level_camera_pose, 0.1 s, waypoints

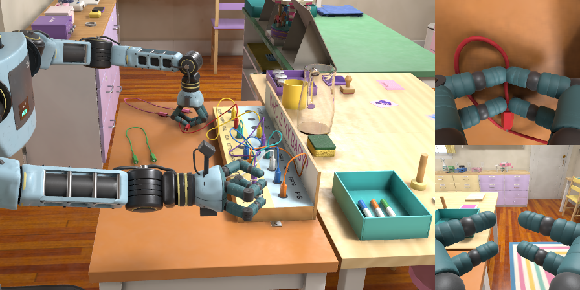R 102 470 838, 100 0 9, 9 -1 -100, 19, tips 19 -18 109, 19 18 109, -19 18 109, -19 -18 109. L -76 705 1653, -1 100 1, 98 1 -19, 0, tips 19 5 108, 19 -7 108, -19 -8 108, -19 9 107. Base. Camera 696, 1 42 91, 100 -2 0
R525618459600500509509499400019t500500500i500500500m500500500r500500500 L481676663499600501598501481000t500500500i500500500m500500500r500500500 B500500500

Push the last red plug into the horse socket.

R526618460600500509509499400019r500499500 Lt500494496i500510494m500508494r500492495
